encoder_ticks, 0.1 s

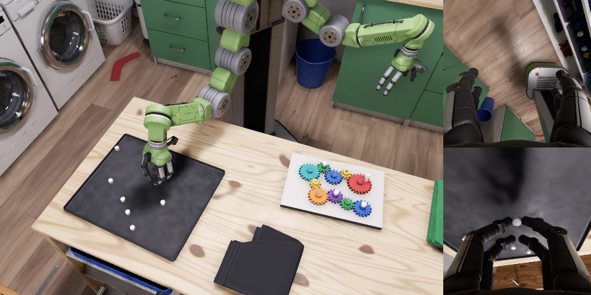R joints 67 9 28 89 123 143 35, 267 -651 70, 9 -24 -97, 94 35 0, 13, tips 18 -15 146, 18 15 146, -18 10 145, -18 -11 145. L joints 26 -35 91 61 71 -160 135, 397 349 97, 0 0 -100, 0 -100 0, 126, tips 18 74 147, 18 -74 147, -18 -74 147, -18 74 147. Torso joints 638. Base. Camera 1037 -808 1148, -55 30 -78, 52 85 -4
2813,2147,2370,3055,3445,3678,2452,13,18,-15,146,18,15,146,-18,10,145,-18,-11,145,2340,1650,3083,2743,2853,224,3585,126,18,74,147,18,-74,147,-18,-74,147,-18,74,147,638,0,0,2048

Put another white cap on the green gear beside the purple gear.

2779,2114,2464,3041,3351,3790,2369,11,18,-14,145,18,13,145,-18,10,145,-18,-11,145,2340,1651,3083,2743,2853,225,3585,126,18,74,147,18,-74,147,-18,-74,147,-18,74,147,638,0,0,2048
